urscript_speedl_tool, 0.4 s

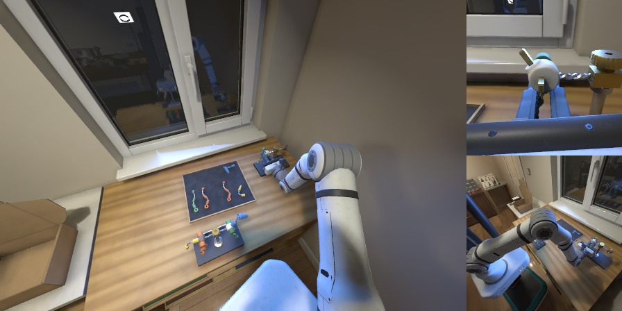R 176 640 607, -40 1 92, 91 -10 40, 12. Base. Head 52 47. Camera 1547, 0 73 68, 100 0 0

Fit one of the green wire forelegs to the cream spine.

speedl(in_tool([-0.001, -0.001, -0.010, -0.01, 0.01, 0.00]), a=5)
rq_move(255)
set_base([0.000, 0.000, 0.000])
set_head([0.00, 0.00])
